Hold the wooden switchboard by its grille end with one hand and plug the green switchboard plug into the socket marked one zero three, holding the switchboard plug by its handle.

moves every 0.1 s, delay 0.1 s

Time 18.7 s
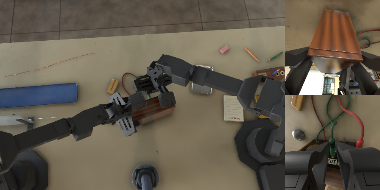C572 R506722326476594478592530525010 L495723307548586519454506589059

R499488503
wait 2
R499488503502500502510 L497504500499500501510
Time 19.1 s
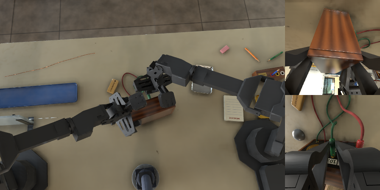C572 R506722326476595478592529525010 L495723307548586519454506589059

R499488503502500503509 L498500501500500500500
L499499501
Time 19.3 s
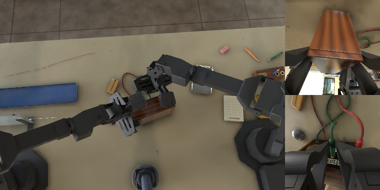C572 R507722326476595478592529525019 L495725306546587518454506589066

L501492503
L501492503
hold
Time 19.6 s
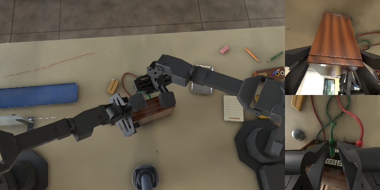C572 R506723326476595479592529525019 L495725306546587518454506589066

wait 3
R500479504 L498480503502499498500
R501469507502501503503 L494468502503499497500
R502456511 L486451498
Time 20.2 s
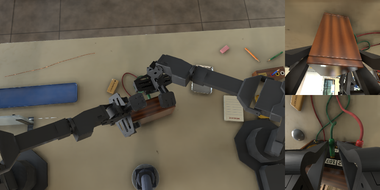C572 R507722326477595478592528525022 L494724306545587518454505589066

R501444517503501505512 L479438494
R499441524503500505500 L472436491502499497500
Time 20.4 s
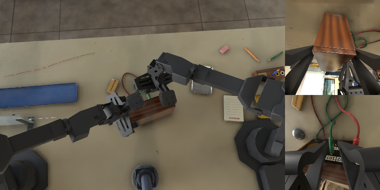C572 R508716328477595478592529525034 L490715305546586519454505589066

R497443528502500504509 L470442491
R495448528502500503500 L477457494501499498500
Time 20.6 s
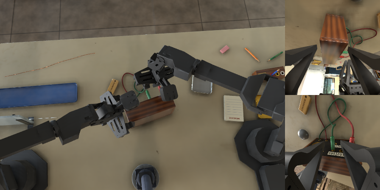C572 R507709331476595478592529526040 L487709303546586520454505589066

R495459524 L486472497
R496472516 L493483500
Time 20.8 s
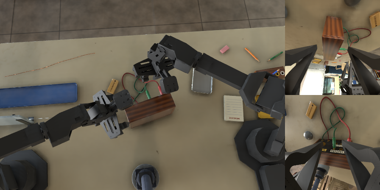C572 R507703335476595478592529526040 L484704302546587519454505589066

hold
hold
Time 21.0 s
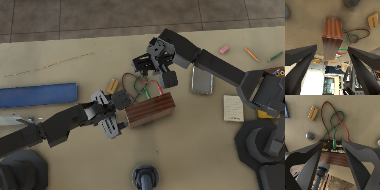C572 R506701336476595478592529526040 L484704302546587519454505589066

hold
hold
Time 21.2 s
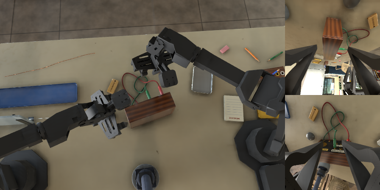C572 R506701336476595478592529527040 L484704302546587519454505589066

hold
hold
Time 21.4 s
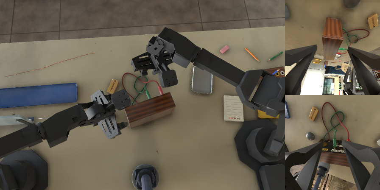C572 R506701336476595478592529527040 L484704302546587519454505589066

hold
hold
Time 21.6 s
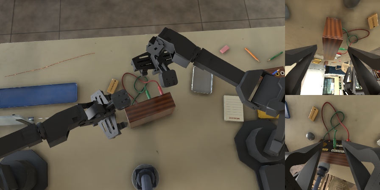C572 R506701336476595478592529527040 L484704302546587519454505589066

hold
hold
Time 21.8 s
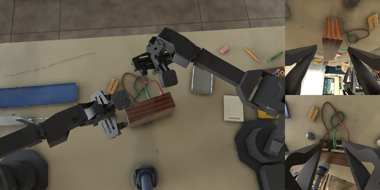C572 R506701336476595478592529527040 L484704302546587519454505589066

done
